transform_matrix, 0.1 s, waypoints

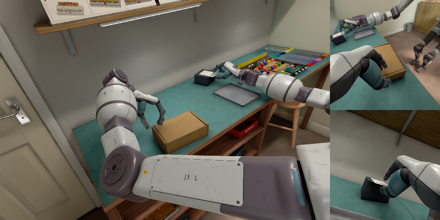R 972 -428 886, 82 22 -53, 56 -8 82, 11, tips 21 35 153, 23 80 155, 8 54 93. L 759 219 922, -37 13 -92, 14 99 9, 42, tips 21 -27 153, 30 -89 155, 6 -90 154. Base. Camera 159 499 1431, 72 -42 -56, -57 -82 -11
right matrix: -0.139 0.559 0.817 0.972 0.972 -0.082 0.221 -0.428 0.191 0.825 -0.532 0.886; gripper: 0.011; thumb: 0.021 0.035 0.153; index: 0.023 0.080 0.155; middle: 0.008 0.054 0.093
left matrix: -0.921 0.136 -0.366 0.759 0.092 0.987 0.135 0.219 0.379 0.090 -0.921 0.922; gripper: 0.042; thumb: 0.021 -0.027 0.153; index: 0.030 -0.089 0.155; middle: 0.006 -0.090 0.154
base: 0.000 0.000 0.000

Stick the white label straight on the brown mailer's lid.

right matrix: -0.139 0.559 0.817 0.972 0.972 -0.082 0.221 -0.429 0.191 0.825 -0.532 0.884; gripper: 0.010; thumb: 0.021 0.037 0.153; index: 0.023 0.079 0.155
left matrix: -0.924 0.128 -0.360 0.759 0.087 0.988 0.129 0.219 0.372 0.087 -0.924 0.922; gripper: 0.043; index: 0.030 -0.090 0.155
